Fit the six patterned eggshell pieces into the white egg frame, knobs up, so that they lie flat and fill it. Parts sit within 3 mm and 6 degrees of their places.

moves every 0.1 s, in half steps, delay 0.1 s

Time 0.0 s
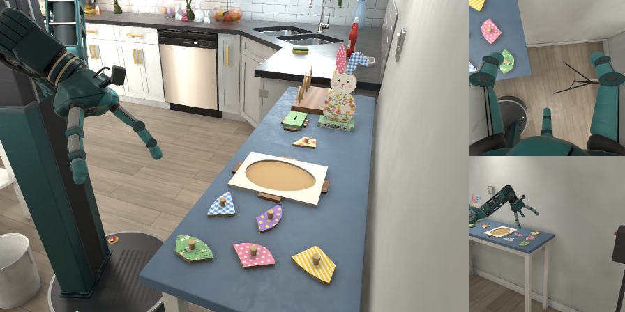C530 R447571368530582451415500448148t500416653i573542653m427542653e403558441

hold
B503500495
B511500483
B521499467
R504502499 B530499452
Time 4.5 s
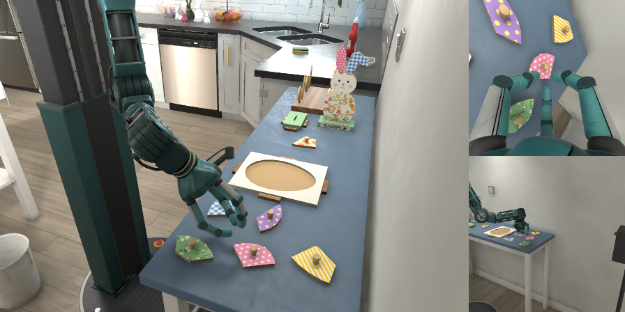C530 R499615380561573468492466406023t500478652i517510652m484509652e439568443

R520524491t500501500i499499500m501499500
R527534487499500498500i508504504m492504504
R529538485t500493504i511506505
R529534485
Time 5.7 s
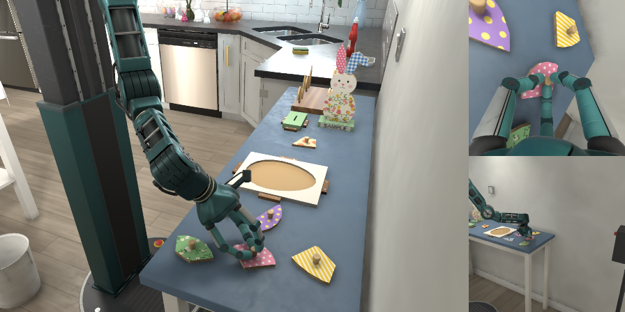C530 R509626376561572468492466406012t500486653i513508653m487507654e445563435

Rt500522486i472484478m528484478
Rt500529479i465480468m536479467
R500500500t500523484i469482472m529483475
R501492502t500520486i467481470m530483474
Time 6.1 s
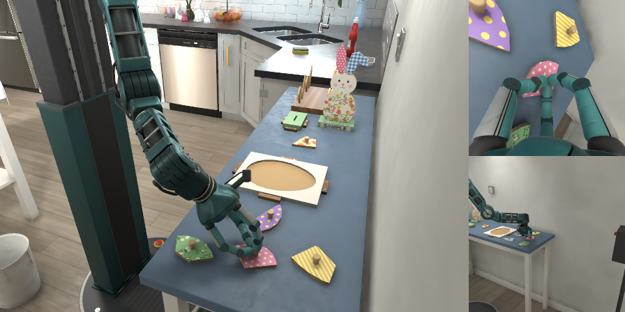C530 R509626376561572468492466406002t500493648i510506651m492505650e445563435

R504478507500504500500t500521486m531482472
R518456531500516500500t500521485
R537444562500530500500
R553452590498542501500
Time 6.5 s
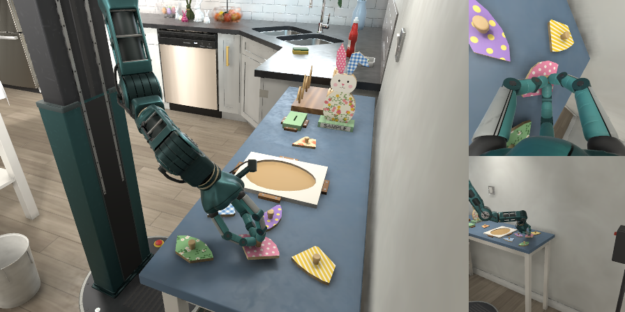C530 R511620380558573463484466407002t500493648i510506652m492505650e444566440

R563468607498552501500
R567482617499556498500
R566490612501554497500
R562496606501552497500
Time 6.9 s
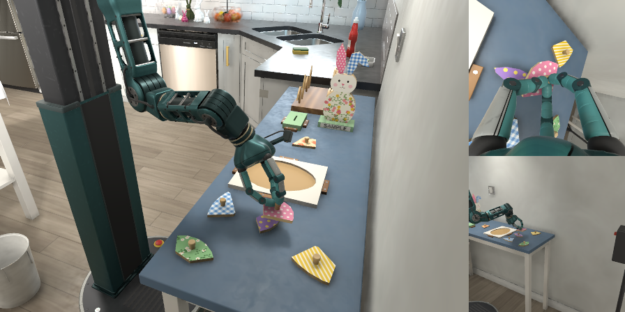C530 R524613403539573444451465420002t500493648i510506652m492505650e442572460

R561500601501550497500
R560502600500548500500
R560504600500548500500
R561510601501550497500
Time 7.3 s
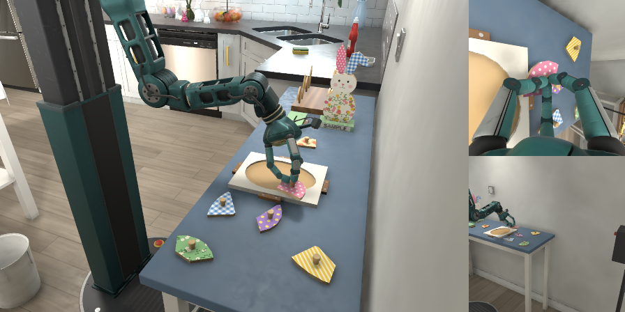C530 R537613424516572433425464444002t500493648i510506652m492504650e449571468

R559514598501550497500
R549520583502542499500
R537528562502530499500
R518526534500516500500
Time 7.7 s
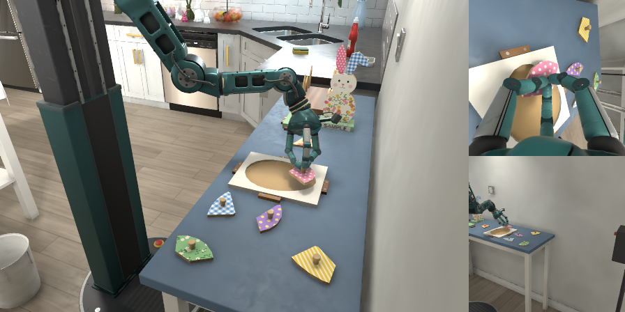C530 R548617444493572431411465472002t500493648i510506652m492505650e469564475

R503518512500506500500
hold
R499502498
R499502498502500499500
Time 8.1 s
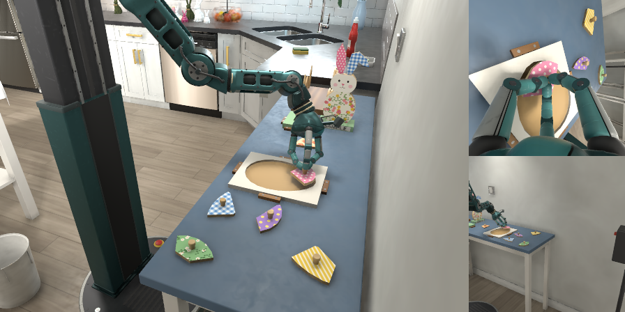C530 R550620447490572431409465477002t500493648i510506652m492505650e475559478

hold
R500502500
R499506503499498498500
R499510506497496499500
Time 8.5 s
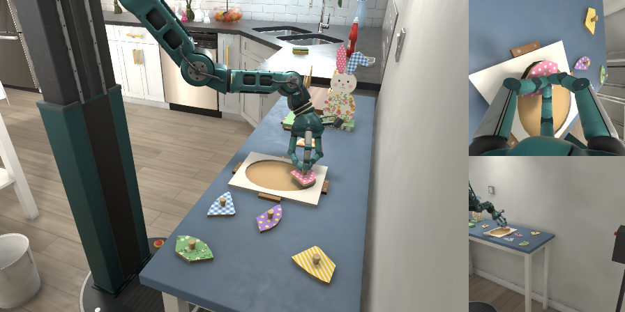C530 R550621447491572432409466476002t500493648i510506652m492505650e475560477

R499514506
R501514502
R504512499
R503508498
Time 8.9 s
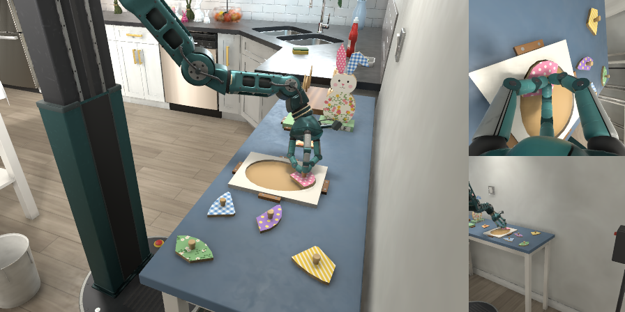C530 R550624447492571431410465475002t500493648i510506652m492505650e475559478

R503504498
hold
R503502501
R501502502
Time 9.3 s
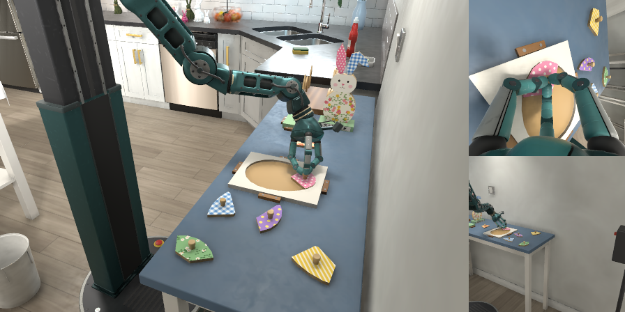C530 R551625447492572431409465475002t500493648i510506652m492505650e476559478

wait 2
Rt500521486
Rt500514491i474485479m523487481
Rt500501500i490494493m507496495
Rt500490504i503502500m494503502
Rt500488505i505503501m492505503
Rt500488504i505503501m491505503
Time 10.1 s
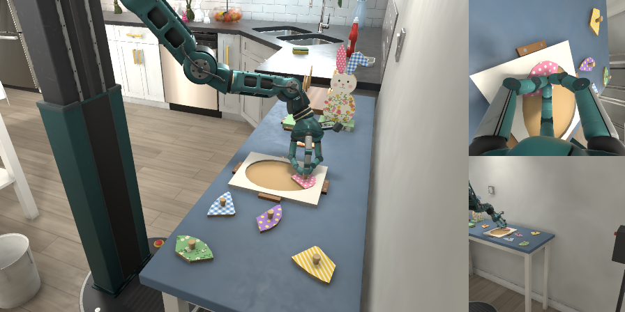C530 R551625447492572431409466475004t500491649i511506652m492505650e476558478

Rt500495502i505503501
Ri502501501m499501501
Rt500498501m501500500
Ri499499500
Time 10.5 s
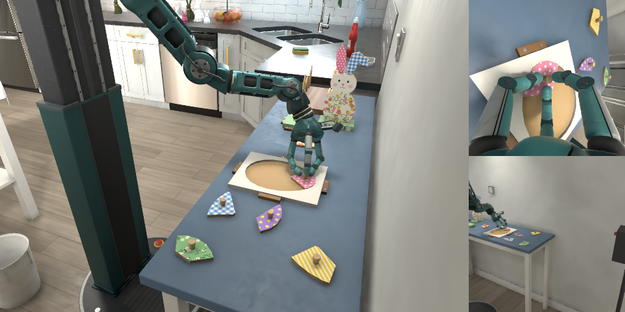C530 R551625447492572431409466475020t500483652i517510653m484509653e476558478

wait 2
R499496503
R499488503
R497466492500496500500
R494446473500492500500t500498500i502501500m498501500
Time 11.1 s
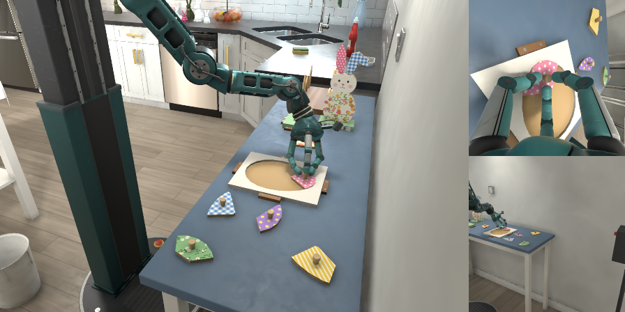C530 R551624448492572431409466475019t500482653i516509653m485509653e476559478

R485454435500488500500
R479472401500484500500
R477484383498482501500
R478490382498484501500
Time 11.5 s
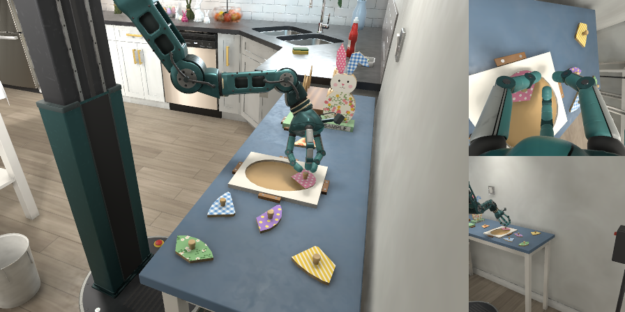C530 R548615435498572430412466467023t500479653i517510653m483510653e468564472

R478496385500484500500
R479498386500484500500
R478498385500484500500
R479500386500484500500
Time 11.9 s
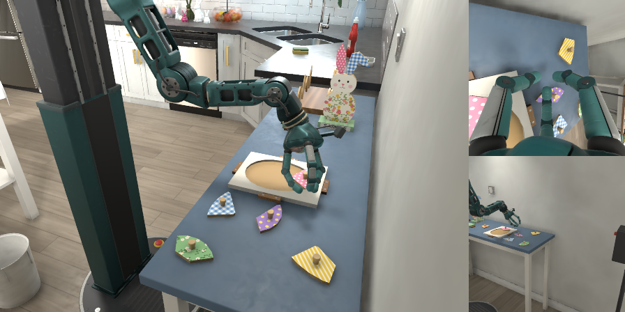C530 R543613409507572431417466456024t500479653i517510653m483510653e462566462

R481504397500484500500
R487506412498488501500
R493508440498492501500
R498506465
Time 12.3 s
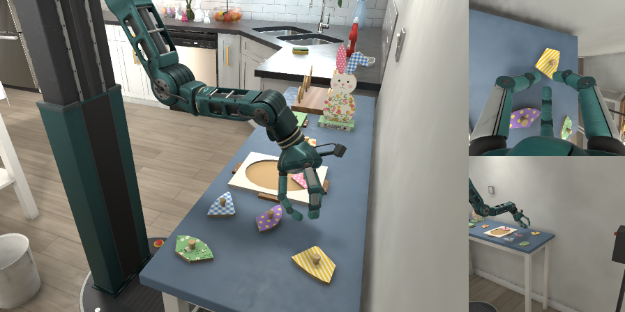C530 R539614387514572432422465448024t500479653i517510653m483510653e462564452

R499504484
hold
hold
hold
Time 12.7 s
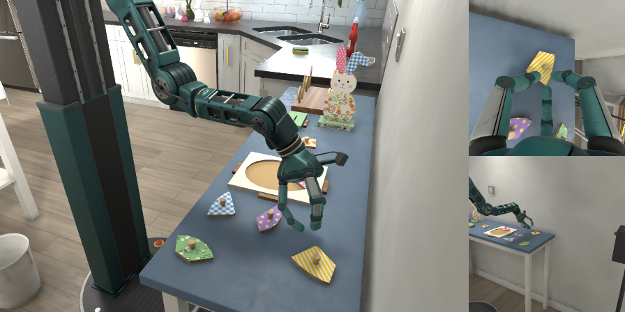C530 R539615382515572432423465447024t500479653i517510653m483510653e463562449

R501506494
R502514489
R506524477
R509532470
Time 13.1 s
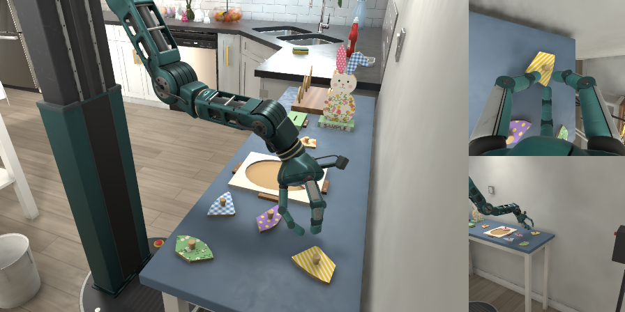C530 R539617380515572432423465447024t500479653i517510653m483510653e463562448

R508536466
R506534467
R507526474
R503518483t500504500i497498500m503498500
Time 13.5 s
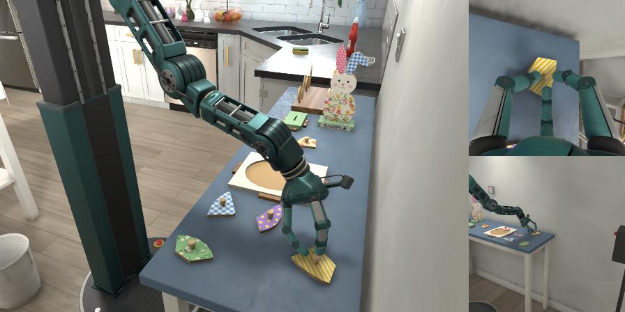C530 R541625373514571432423465447024t500479653i517510653m483510653e469556442

R502508492t500506500i495497500m505497500
R498506497t500505500
Rt500505500i495497500m505497500
Rt500500499i495497499m501499499
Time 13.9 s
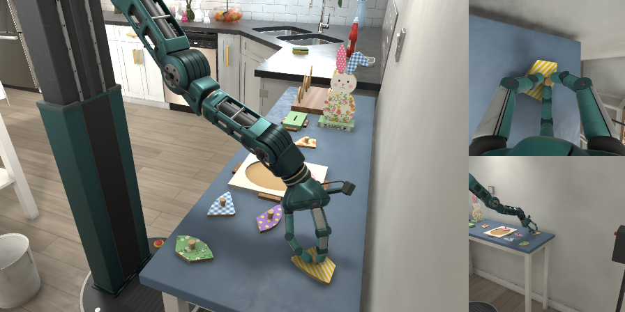C530 R541626371515571432423465447014t500485653i513508653m486508653e472552438

R500502500t500505498i493496496m508495496
Rt500517490i479488485m522487485
Rt500527483i468481473m534481473
Rt500530479i465480468m536479467
Rt500524484i468481471m531482473
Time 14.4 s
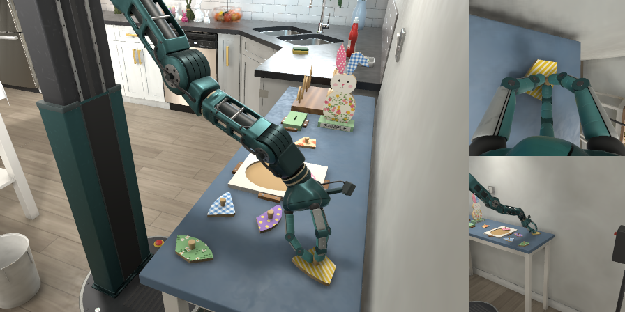C530 R541626371515571432423465447003t500491650i509505651m491505650e472552438

R500496500t500521486i466480468m531482472
R497486499502496499500
R488470503502482499500t500519488i467481471m529484475
R475456510500464500500t500513493i473485479m523487483
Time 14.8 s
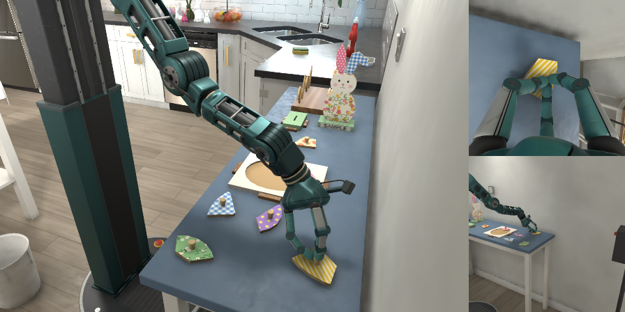C530 R541625371516572432424465446002t500493648i510506652m492505650e470554439

R456460517500442500500t500515491i471483475m526486479
R442476522500422500500t500518489i468482471m529484476
R438494523499410498500t500521486i465480466m531483471
R440508521499408498500m532483472
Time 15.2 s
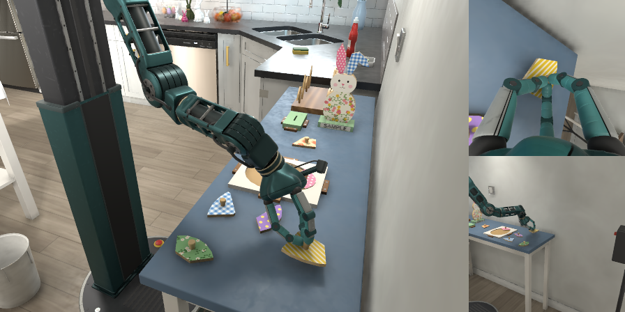C530 R533618375541572444452465420002t500493649i510506652m492505651e457562441

R452528518500422500500t500520487m532483472
R467542512502444499500m532483472
R481538508503468501500m532483472
R491524504t500517489i468482472m528486477
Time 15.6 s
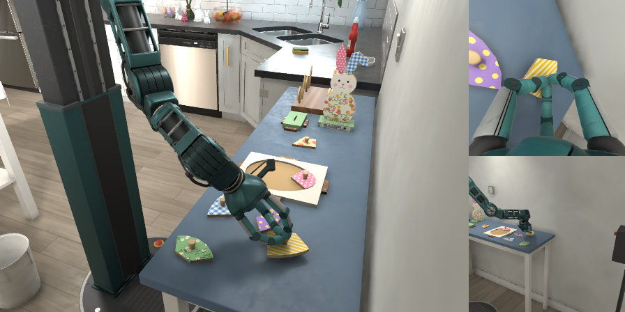C530 R523623380566571475502465406001t500493649i510506652m492505651e452559432

R498512501t500507496i485492491m513493492
R500506500t500499500i501500500m499500500
hold
Rt500498500i501501499m498501500
